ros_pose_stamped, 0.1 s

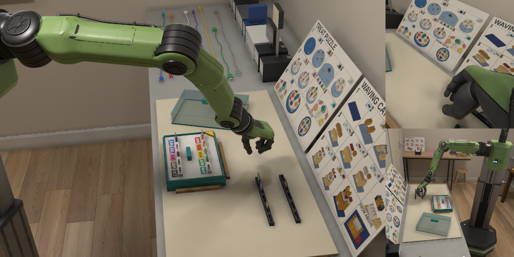R 362 -629 903, 16 13 -98, 62 -79 0, 15, tips 15 32 124, 24 62 125, 6 62 125, -10 40 66. Base. Camera -833 -859 1789, 79 27 -55, 30 -95 -5
pose: {position: {x: 0.3621, y: -0.6294, z: 0.9031}, orientation: {x: -0.940, y: -0.324, z: -0.097, w: 0.034}}
gripper: {position: 0.0155}
thumb: {thumb_x: 0.0148, thumb_y: 0.0316, thumb_z: 0.1244}
index: {index_x: 0.0237, index_y: 0.0624, index_z: 0.1252}
middle: {middle_x: 0.0059, middle_y: 0.0618, middle_z: 0.1253}
ring: {ring_x: -0.0099, ring_y: 0.0402, ring_z: 0.0661}
base: {forward: 0.0000, left: 0.0000, turn_left: 0.000}

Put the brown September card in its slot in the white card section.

pose: {position: {x: 0.3608, y: -0.6305, z: 0.9028}, orientation: {x: -0.940, y: -0.324, z: -0.099, w: 0.034}}
gripper: {position: 0.0151}
thumb: {thumb_x: 0.0149, thumb_y: 0.0322, thumb_z: 0.1244}
ring: {ring_x: -0.0099, ring_y: 0.0408, ring_z: 0.0654}
base: {forward: 0.0000, left: 0.0000, turn_left: -0.106}
